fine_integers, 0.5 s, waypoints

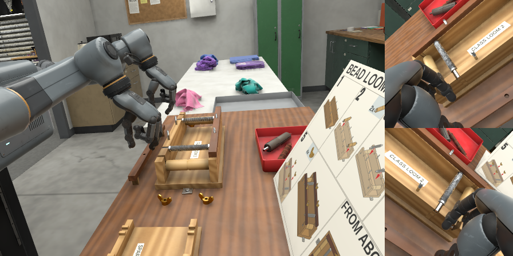R 465 -57 101, -23 -1 -97, 97 0 -23, 18, tips 17 23 123, 26 70 125, 6 44 74, -13 40 67. L 454 228 108, -25 0 -97, -97 1 25, 19, tips 17 -22 123, 26 -70 125, 6 -44 75, -13 -40 66. Camera 686 -702 370, -14 93 -34, 99 11 -10
46495,-5677,10145,-20977,-21019,2547,1779,1659,2269,12307,2564,7031,12494,560,4367,7443,-1309,4007,6652,45374,22843,10761,20749,-20969,-2716,1869,1676,-2198,12334,2563,-7027,12509,560,-4407,7488,-1312,-4031,6633

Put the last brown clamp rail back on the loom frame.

44001,-5589,6765,-20708,-20675,3052,1756,1668,2253,12308,2541,6990,12491,560,4368,7452,-1327,3978,6625,44126,22803,6736,20557,-20775,-2911,1848,1681,-2297,12332,2554,-6930,12508,560,-4407,7497,-1327,-4074,6594
